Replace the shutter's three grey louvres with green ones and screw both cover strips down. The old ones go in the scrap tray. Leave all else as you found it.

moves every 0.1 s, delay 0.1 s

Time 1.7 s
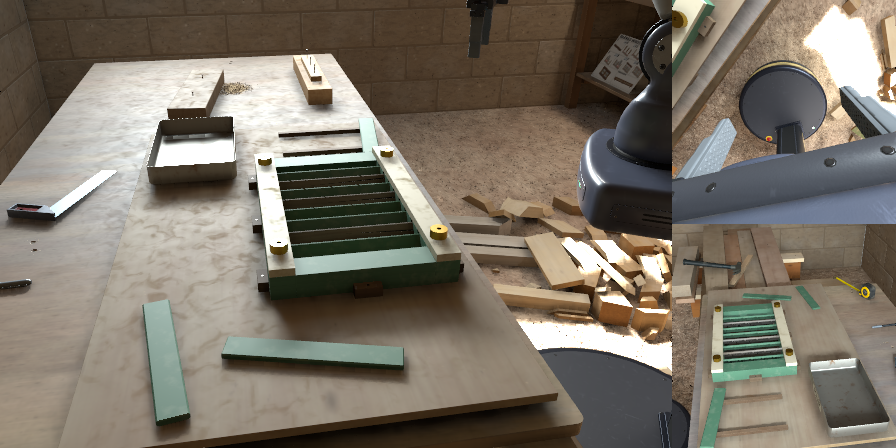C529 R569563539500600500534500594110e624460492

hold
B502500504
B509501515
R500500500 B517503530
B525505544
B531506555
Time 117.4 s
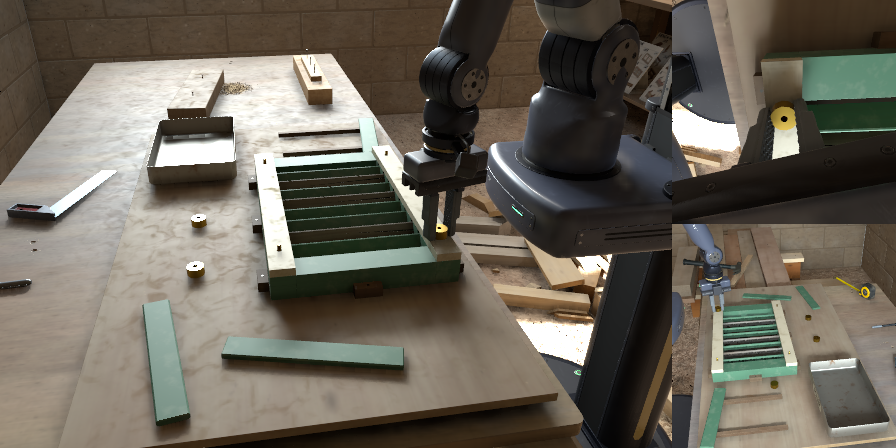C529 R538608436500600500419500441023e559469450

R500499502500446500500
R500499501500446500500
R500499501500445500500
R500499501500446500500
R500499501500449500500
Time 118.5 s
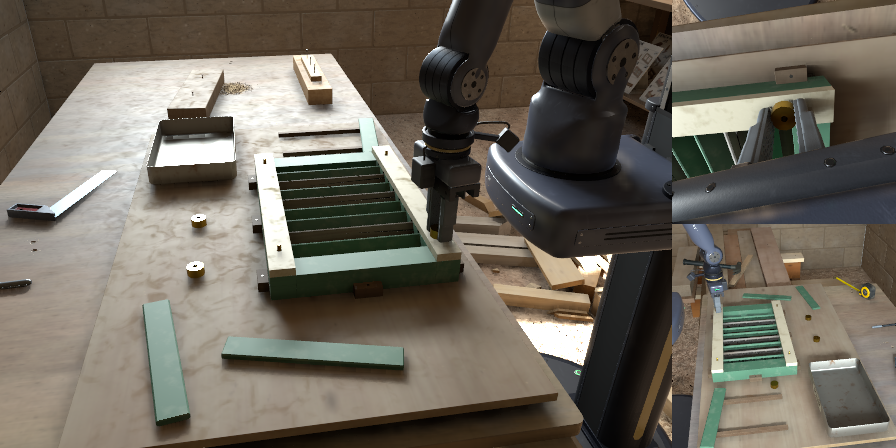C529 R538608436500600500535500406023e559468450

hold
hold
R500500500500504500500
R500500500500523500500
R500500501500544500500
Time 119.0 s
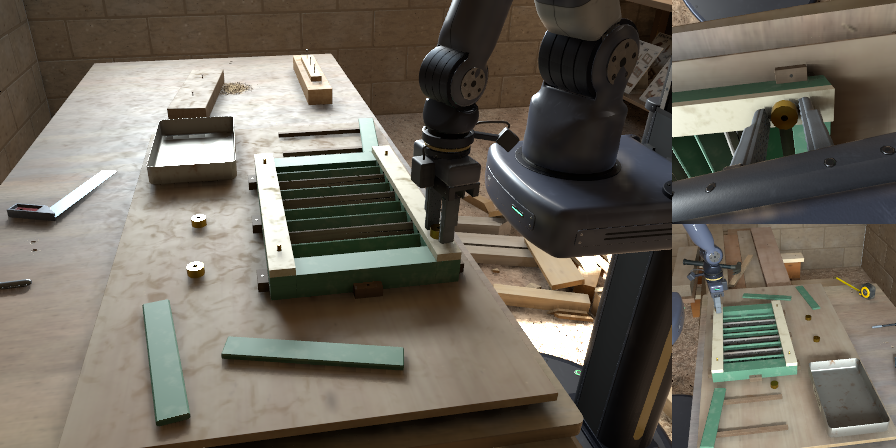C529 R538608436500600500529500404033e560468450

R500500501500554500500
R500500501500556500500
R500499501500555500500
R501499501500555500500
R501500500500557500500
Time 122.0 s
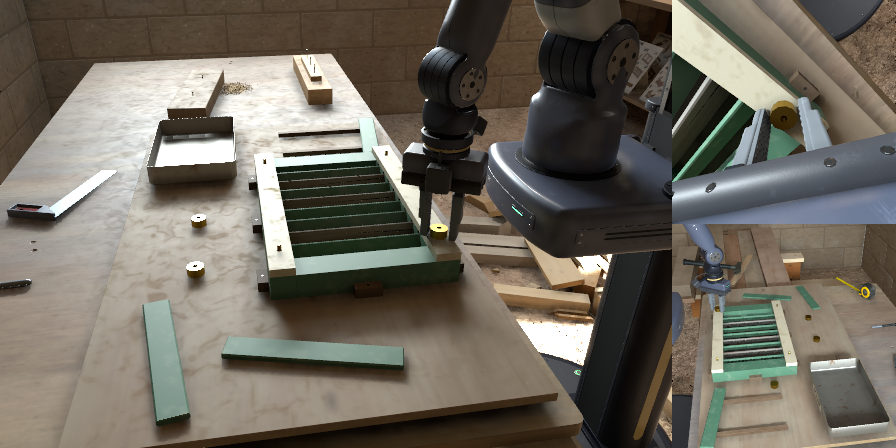C529 R538608436500600500593500464024e559468450

hold
R500500501500496500500
R500500501500477500500
R500500501500456500500
R500500501500446500500
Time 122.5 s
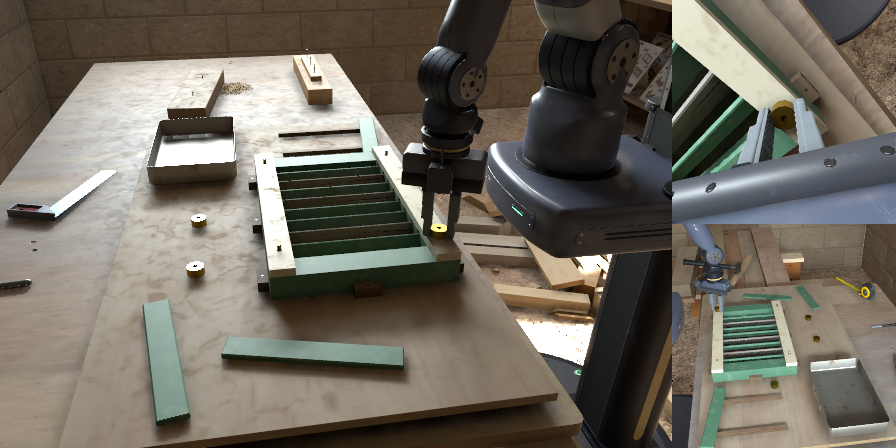C529 R538608436500600500599500486023e559468450

R500500501499444500500
R500500501499444500500
R501500501500444500500
R501500501500445500500
R501500501500445499500
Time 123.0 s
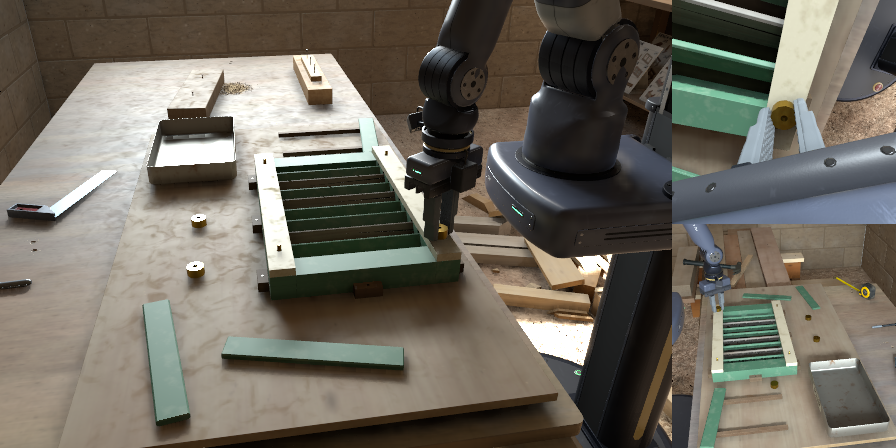C529 R538608436500600500562500579023e560468450

R501500501500444499500
R501500501500444499500
R501500501500444499500
R501500501500444499500
R501500501500443499500
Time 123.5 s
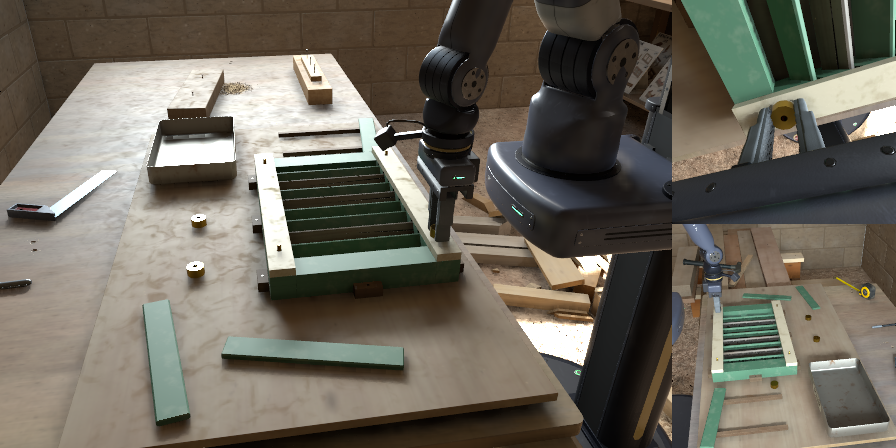C529 R538608436499600500464500593023e560468450

R501500501500443499500
R501500501500444499500
R501500501500444499500
R501500501500444499500
R500500501500444499500
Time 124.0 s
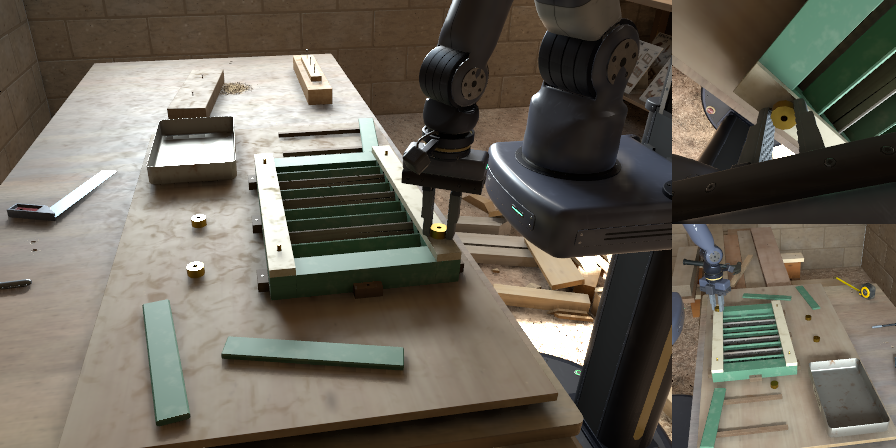C529 R538607436499600500401499515023e560468450

R500500501500443499500
R500500501500444499500
R500500501500444499500
R500500501500445499500
R500500501500444500500
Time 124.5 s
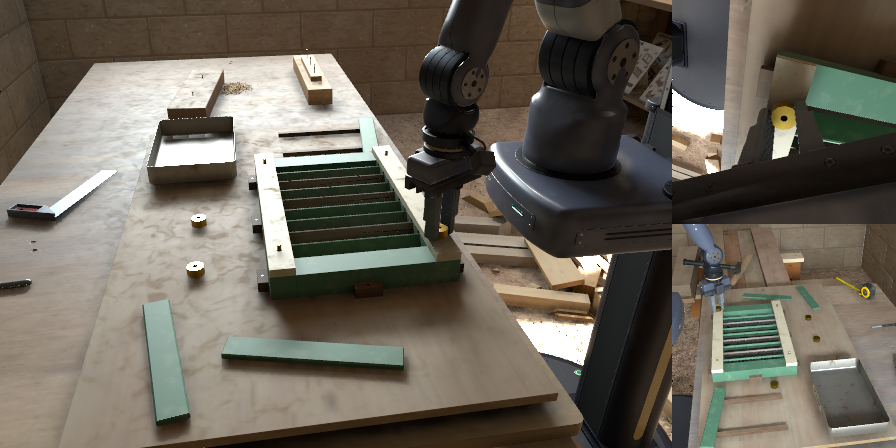C529 R538607436500600500438500422023e560468450

R500500501500444500500
R500500501500444499500
R500500501500448499500
R500500501500468500500
R500500501500487500500
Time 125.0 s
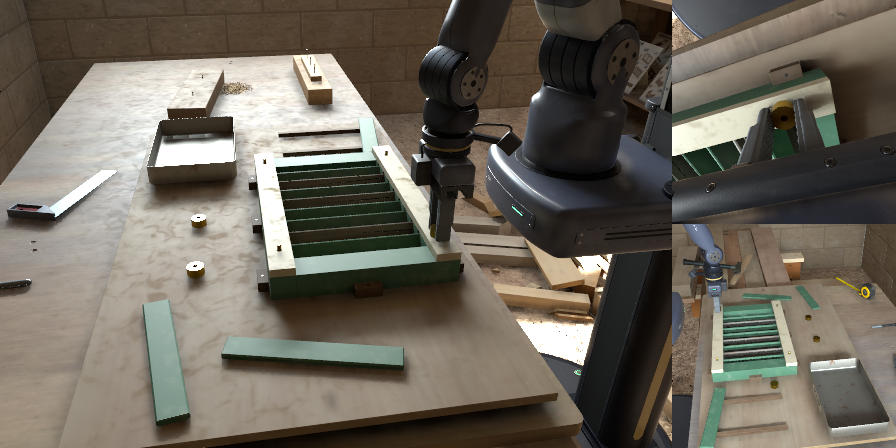C529 R538607436500600500530500405023e560468450

hold
hold
R500500501500501500510
hold
R500500501500500500500
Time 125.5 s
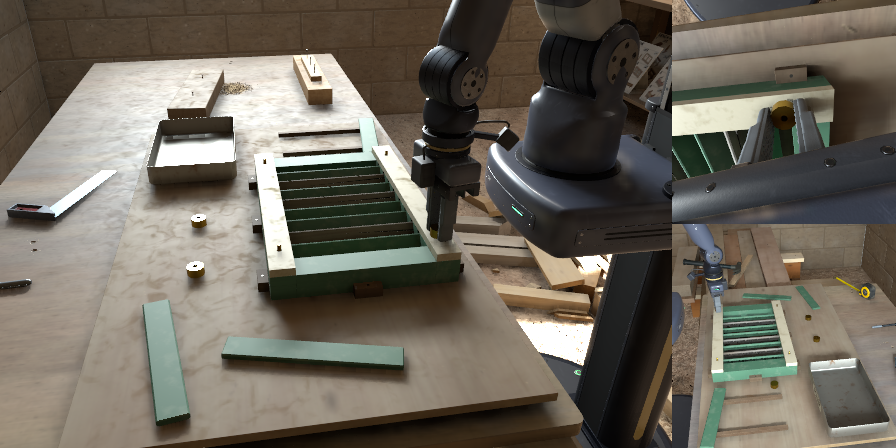C529 R538607436500600500535500406028e560468450

hold
R500499500500504500500
R500499500500523500500
R500500501500544500500
R500500501500555500500
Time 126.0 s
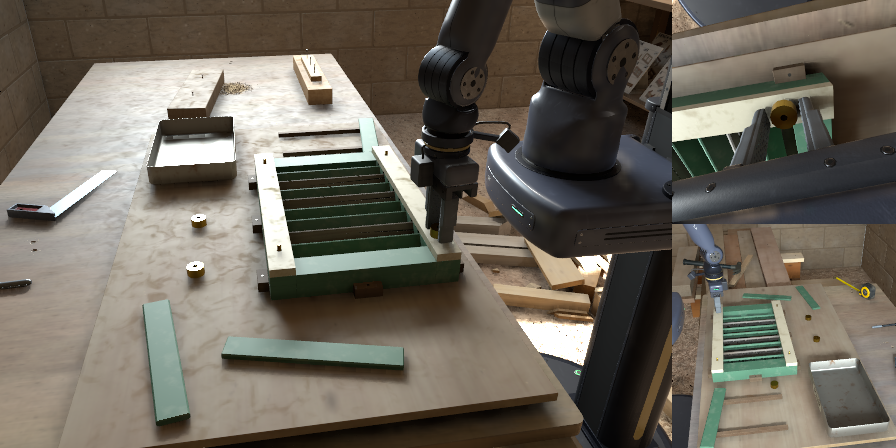C529 R538607436500600500512500401033e560468450

R501500501500555500500
R501499501500556500500
R500500501500557500500
R500500500501556500500
R500500500501556500500
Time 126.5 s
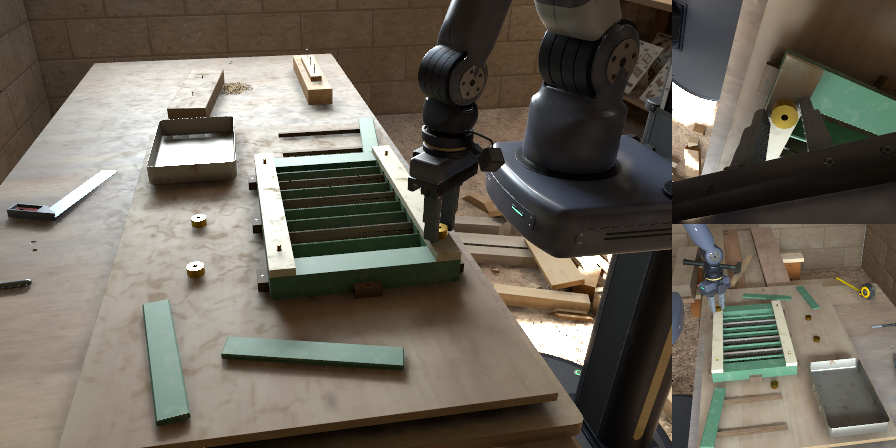C529 R538608436500600500421500439033e560468450

R500499501500556500500
R500499501500556501500
R500500501500556500500
R501500500500557500500
R500500501500555500500
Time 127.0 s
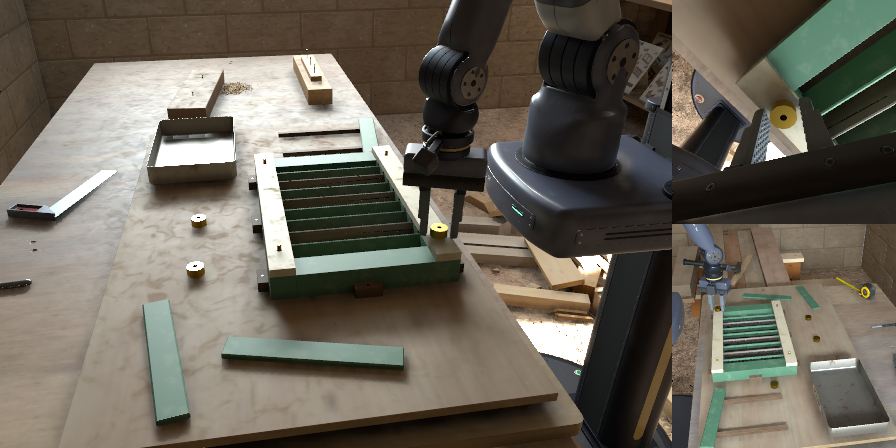C529 R538607436500600500404500530033e560468450

R500500501500556500500
R500500501500556500500
R501499500501556500500
R501499500501556500500
R500500500500557500500
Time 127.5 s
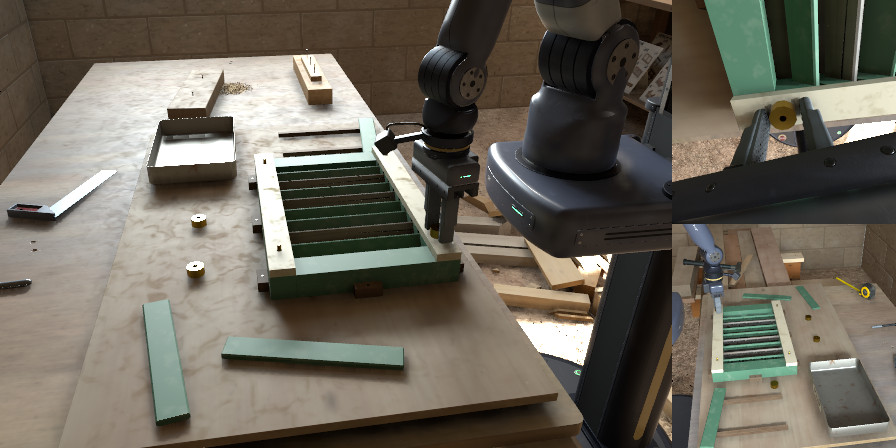C529 R538607436500600501487499599033e560468450

R500500501500556500500
R500499501500556501500
R500499501500557501500
R501500501500556500500
R501500501500556500500
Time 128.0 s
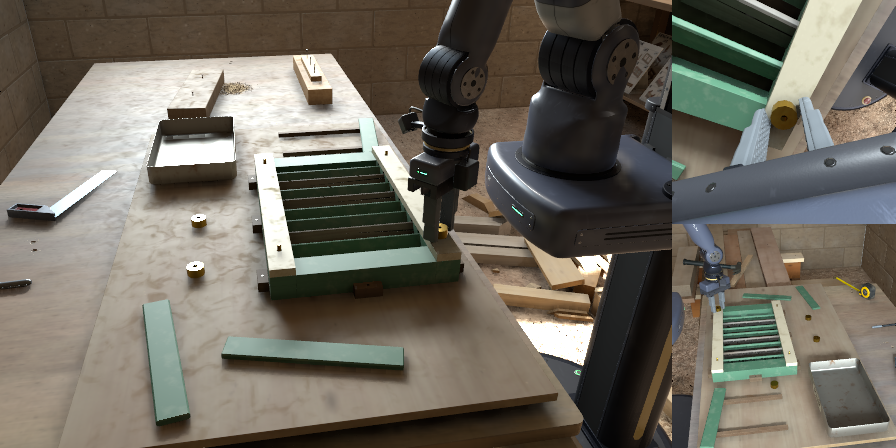C529 R538607436500600500580500561033e560468450

R500500500500556500500
R500500500500555500500
R500500501500552500500
R500499501500533500500
R500499501500511500500
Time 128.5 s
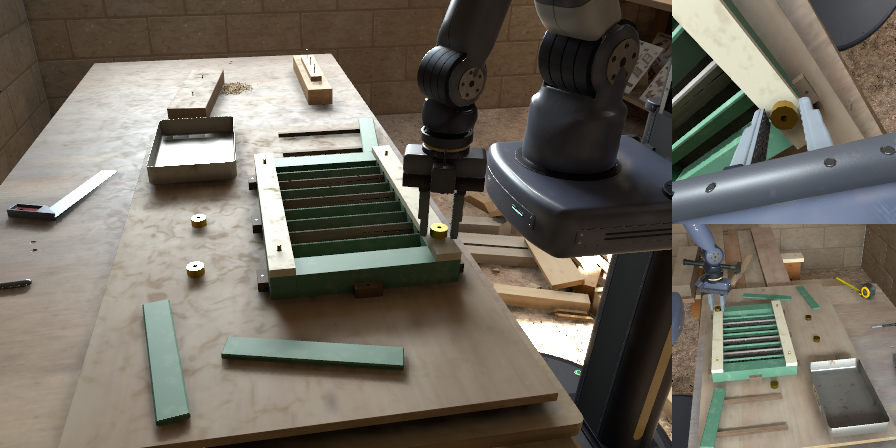C529 R538608436500600500595499467033e559468450

hold
R501500500500500500467
hold
hold
hold
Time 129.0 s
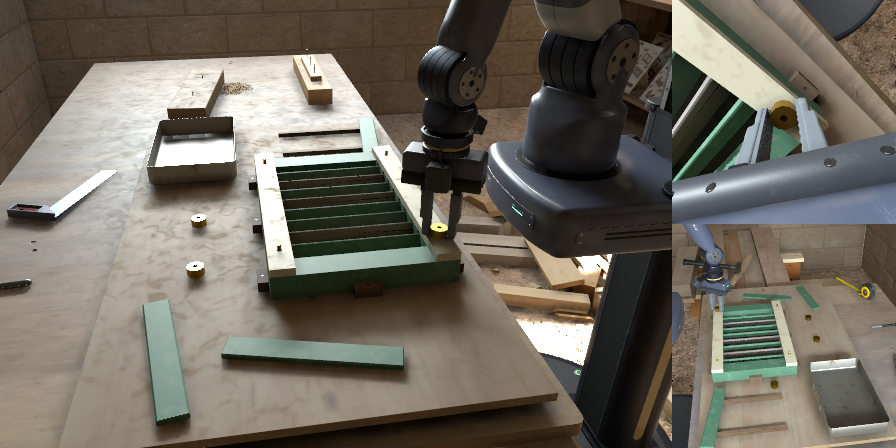C529 R538607436500600500593500463024e560468450

R500500501500496500500
R500500501500477500500
R500500501500456500500
R500500501500446500500
R500500501500444500500
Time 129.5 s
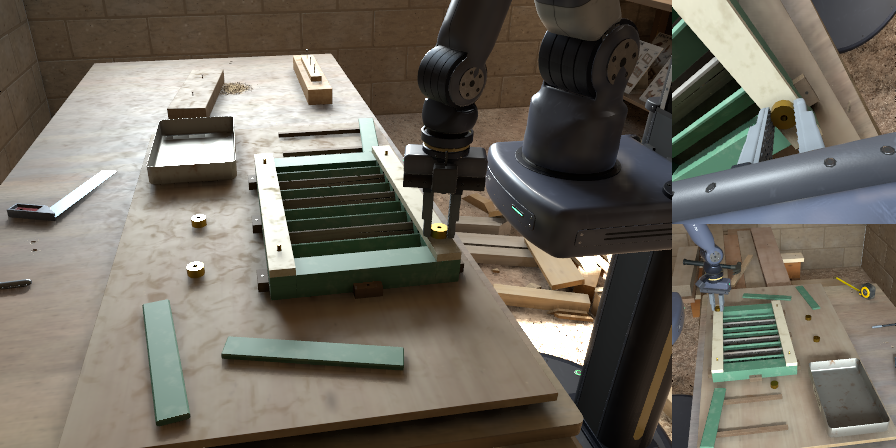C529 R538607436500600500600500506023e560468450

R500500501500443500500
R500500501500444500500
R500500501499444500500
R500499501499444500500
R500500501500444500500
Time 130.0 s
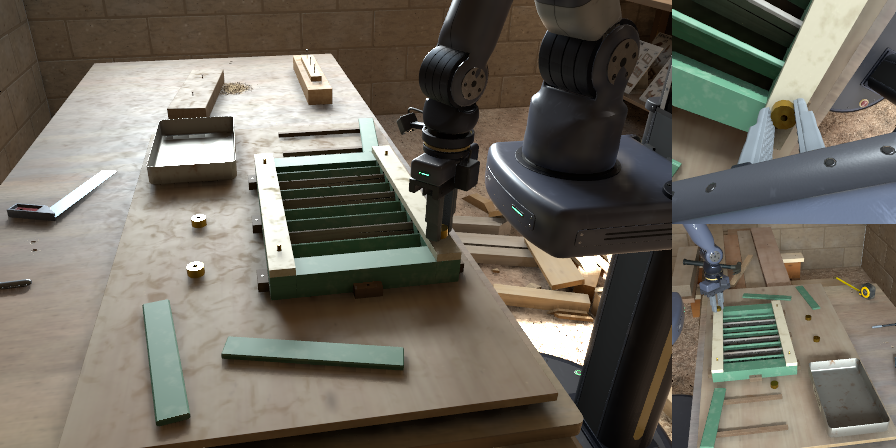C529 R538607436500600500544500590023e560468450

R500500501500444500500
R500500501500443499500
R500500501500443499500
R500500501500445500500
R500499501500444500500
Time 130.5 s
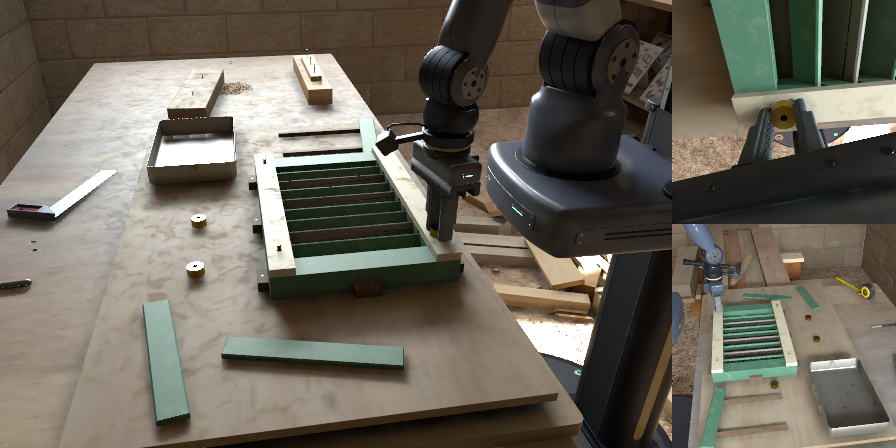C529 R538607436500600500444500583023e560468450

R500500501500444499500
R500500501500443499500
R500500501500444500500
R500500501500444499500
R500499501500444499500
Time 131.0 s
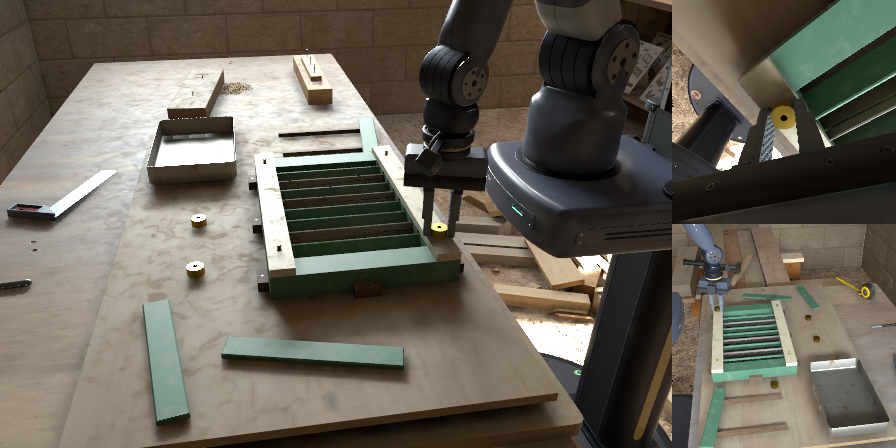C529 R538607436499600500400499493023e560468450

R500499501499444499500
R500499501500444499500
R500500501500445500500
R500500501500444500500
R500499501500443500500
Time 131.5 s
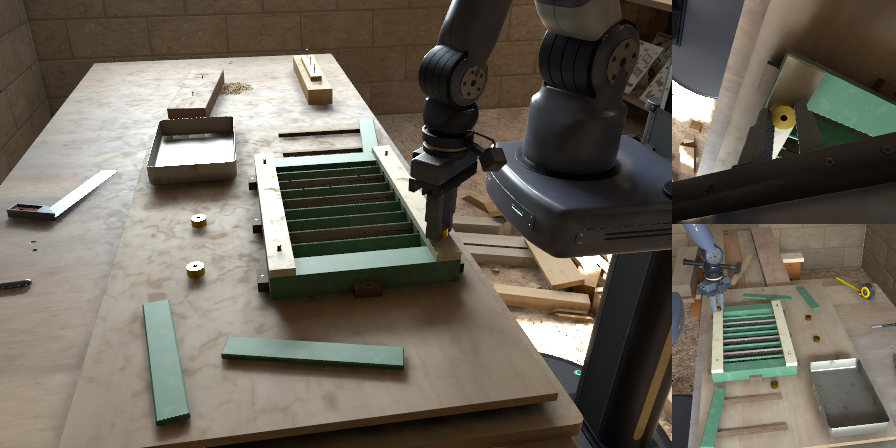C529 R538607436500600500446500416023e560468450

R500499501500444500500
R500499501500447499500
R501499501500468499500
R500500501500488500500
R500500501500498500500
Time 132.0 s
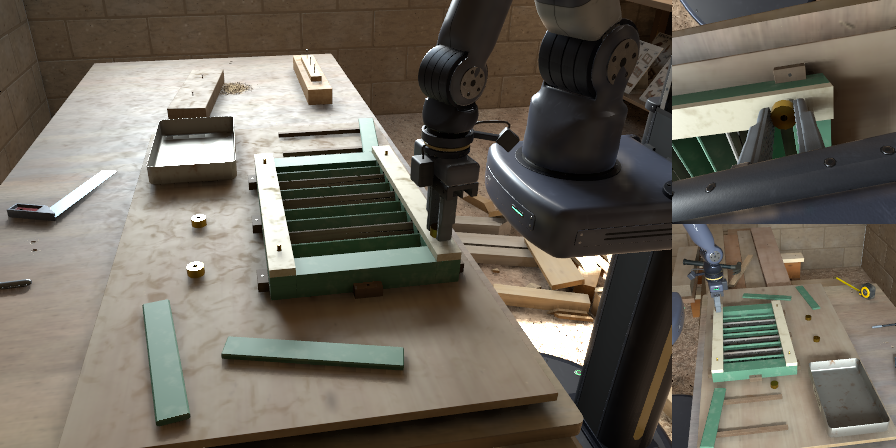C529 R538607436500600500534500406023e560468450

hold
R500500501500500500510
hold
hold
hold
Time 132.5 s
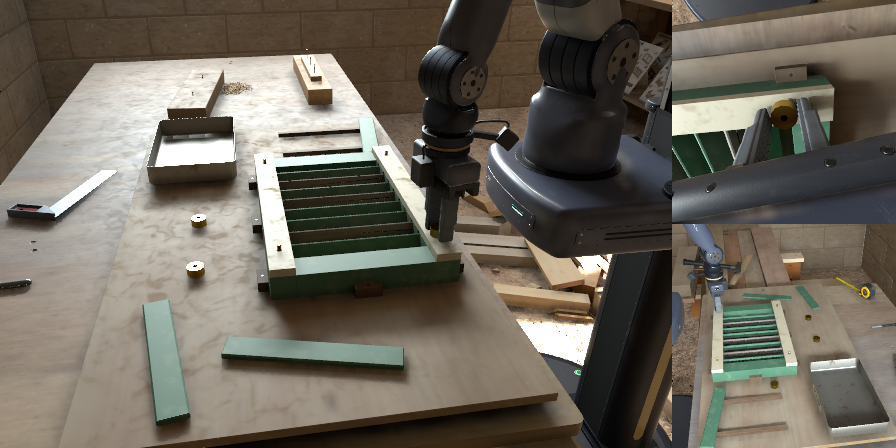C529 R538607436500600500535500406033e560468450

R501499501500504500500
R501499501500523500500
R500499500500544500500
R500500500500555500500
R500500501500555500500
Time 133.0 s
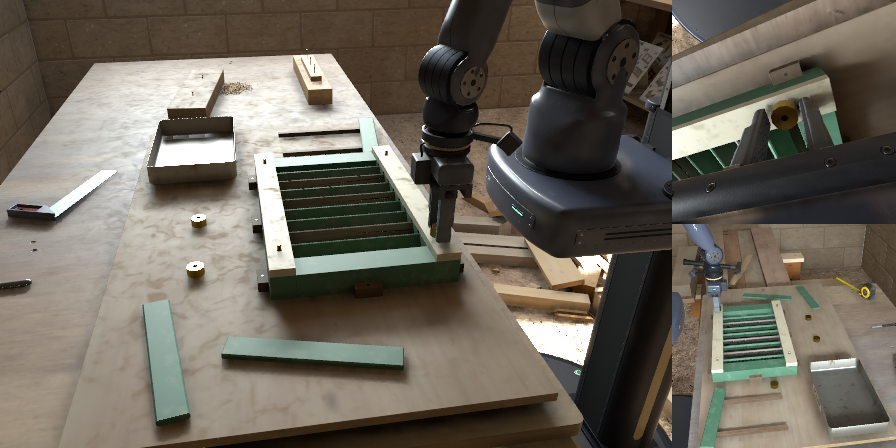C529 R538607436500600500491500400033e560468450

R501500501500556500500
R500500501500555500500
R500500501501557500500
R500499501501555500500
R501499500500556501500
